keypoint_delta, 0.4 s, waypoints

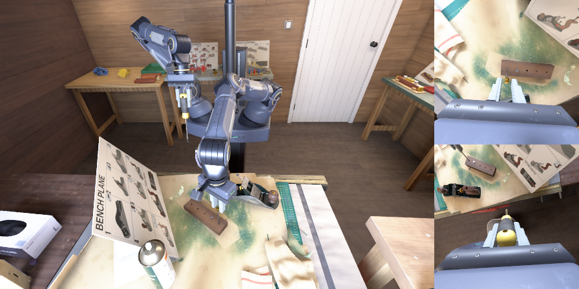R -152 353 769, -2 97 -25, -98 3 21, 32. L -21 542 400, 1 100 0, -78 0 63, 21. Base. Camera 670, -3 59 80, 100 5 0

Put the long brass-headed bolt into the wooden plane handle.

R500500500469500507531499494 L500502500515500487483500513 B500500500
